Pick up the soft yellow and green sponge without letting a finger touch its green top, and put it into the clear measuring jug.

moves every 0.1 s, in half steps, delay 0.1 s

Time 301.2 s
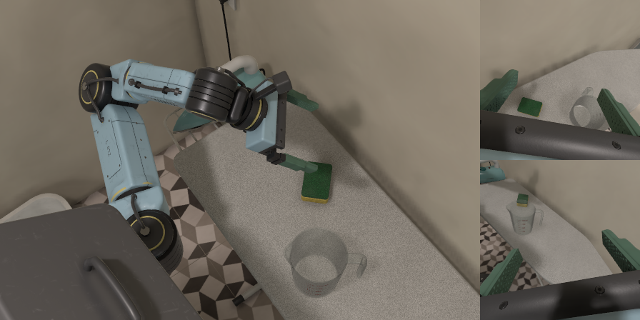C560 R529724262534544583589456487110e485754172 L519723386576565501494509401110e422726418

hold
R500506500 L500506500
R500518500e500518500 L500520500e500518500
R500536500e500536500 L500536500e500536500
R500548500e498546499 L500548500e498546499
R500548500e496546498 L500548500e496544498
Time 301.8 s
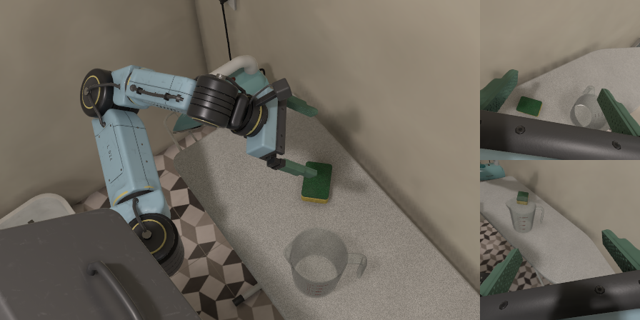C560 R529730262534544583589456487110e485758172 L519728386576565501494509401110e422729417

R500544500e498544499 L500544500e496542498
R500540500e502542501 L500540500e500540500
R500532500e505536503 L500530500e508540502
R500516500 L500514500e510524503
hold
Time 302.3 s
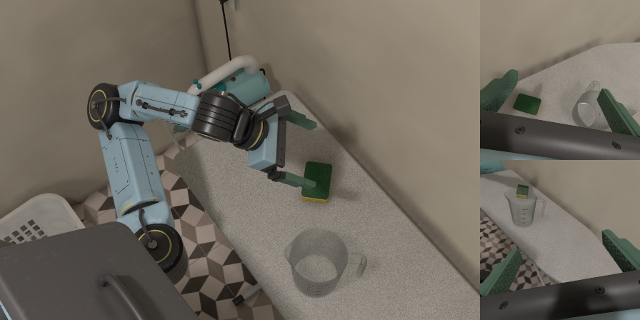C560 R529741262534544583589456487110e485770172 L519739386576565501494509401110e422741417

L500500500
hold
hold
L514522507501498498500
R500500500 L530546516500496496500
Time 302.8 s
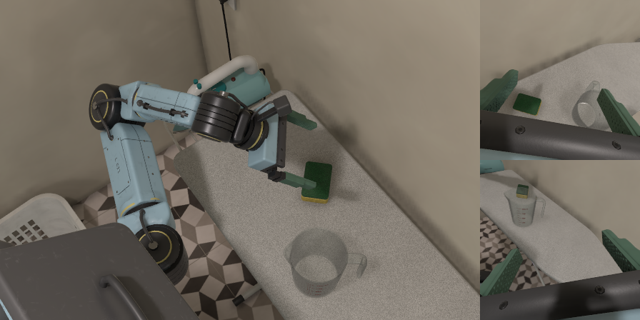C560 R529740262534544583589456487110e485771172 L519739386576565501494509401110e422742418

L544568523500494491500
L550582526499494488500
L545590526499496484500
L538594526500496482500e479520493
L527596527498500481500e480532492
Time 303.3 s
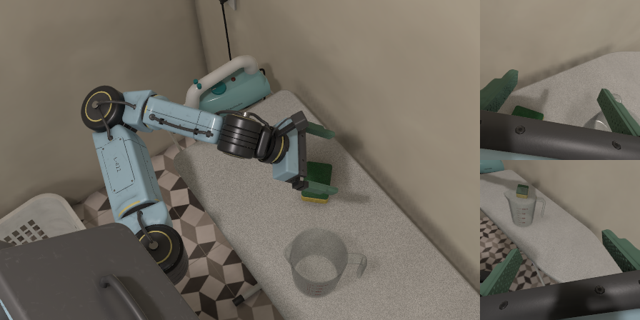C560 R529740262534544583589456487110e485771172 L531760392582557504499509400110e418744416

Re500500500 L515598528498502483500e472536488
Re500498500 L497598532498504483500e462536483
Re500498500 L482594536498506486500e456520477
Re500498500 L465588538497508489500e456486477
L450582540496508494500e464460479
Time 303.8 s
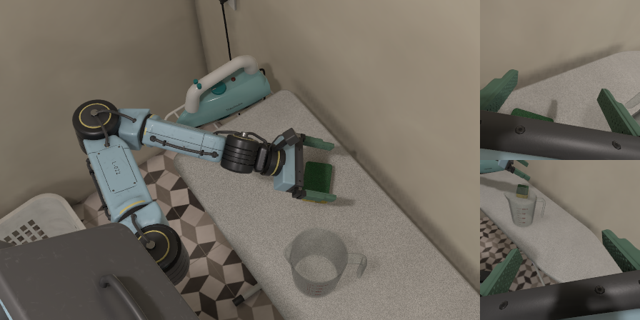C560 R529740262534544583589456487110e485770172 L531785400590544500497507400110e410752412

L438574542496510498500e473446482
L431566543496512500500e489438487
L433552542495510502500
L441542535495510504500
L459532524495510504500
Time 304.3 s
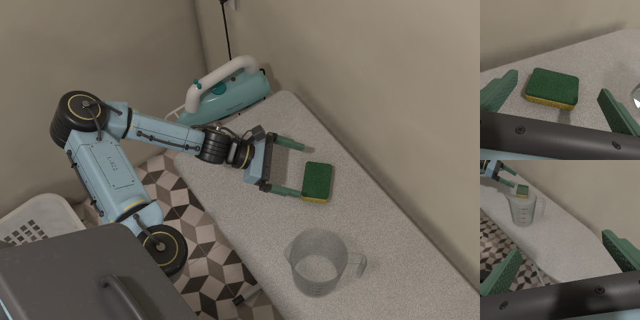C560 R529740262534544583589456487110e485771172 L514803412590543490488503401110e404738408

L473524513495510504500
L487512507
L496504503499502502500
hold
hold
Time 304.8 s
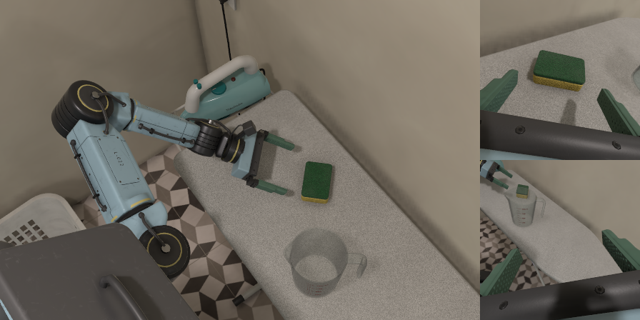C560 R529740262534544583589456487110e485770172 L509807415588545484482500402110e408731409

L511514497499500497500
L521530495499498493500
L530544495497498492500
L535548493499500493500
L532538494500500496500
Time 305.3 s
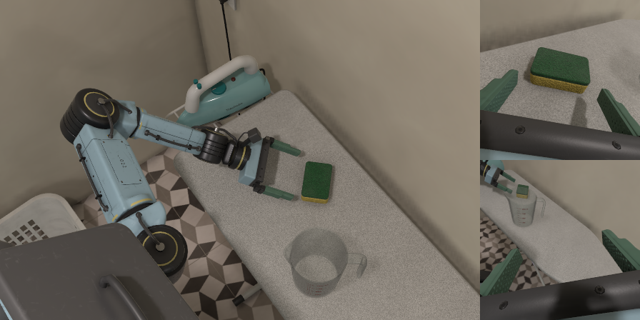C560 R529740262534544583589456487110e485770172 L514814413590541484483500401110e409740412

L527526496499500497500
L517516498
L510508498
L503504499
hold
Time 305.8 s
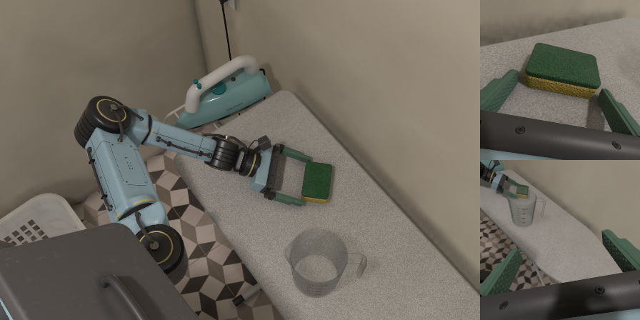C560 R529740262534544583589456487110e485770172 L519820412591539484483500402110e412750414

L500500500
hold
L500500500500500500474
hold
hold
hold
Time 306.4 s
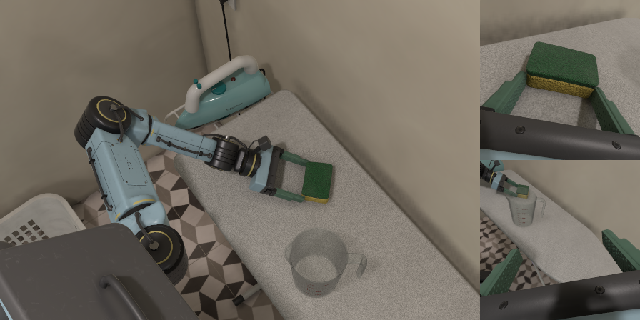C560 R529740262534544583589456487110e485770172 L519820412591539484483500402084e412750414

L498496499
L493484496
L479470493501502498500
L451466486501504498500
L428470479500504500500e458442472
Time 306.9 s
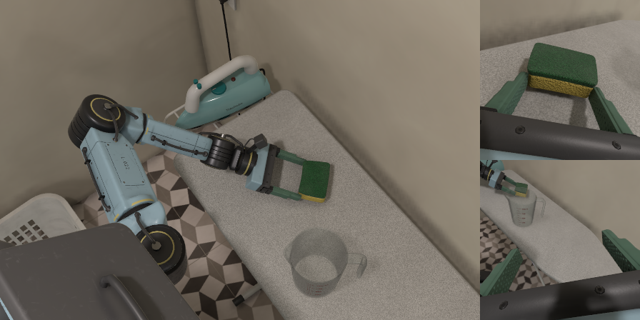C560 R529740262534544583589456487110e485770172 L516815411591539483482500402084e410747413

L416480475500506500500
L414490471500506500500
L414498471500506500500
L414502471500506500500
L414508470500506500500e481462472
